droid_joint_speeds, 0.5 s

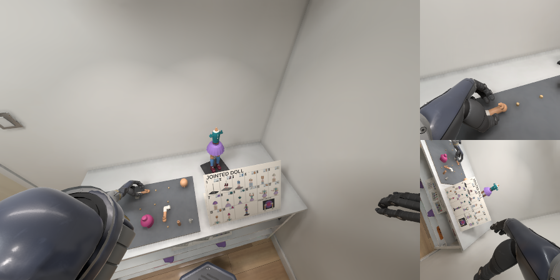R joints 91 66 -45 114 98 -101 -49, 358 -362 495, 30 -17 -94, 51 86 0, 96, tips 15 -12 123, 21 106 124, 4 106 125, -13 107 122, -28 104 102. L joints 95 56 -130 36 7 34 100, 348 572 47, 34 -39 -86, -81 -59 -5, 30, tips 15 -24 125, 23 -69 125, 6 -70 125, -10 -40 66, -22 -39 60. Torso joints 721. Base. Camera 109 31 849, 69 27 -68, 36 -93 0

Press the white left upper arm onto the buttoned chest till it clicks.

[0.00, 0.00, 0.00, 0.00, 0.00, 0.00, 0.00, 0.00, 0.000, 0.000, 0.000, 0.000, 0.000, 0.000, 0.000, 0.000, 0.000, 0.000, 0.000, 0.000, 0.000, 0.000, 0.000, -0.12, -0.14, 0.07, -0.20, 0.02, 0.04, -0.06, 0.69, 0.000, 0.000, 0.000, 0.000, 0.000, 0.000, 0.000, 0.000, 0.000, 0.000, 0.000, 0.000, 0.000, 0.000, 0.000, 0.000, 0.000, 0.000, 0.000]
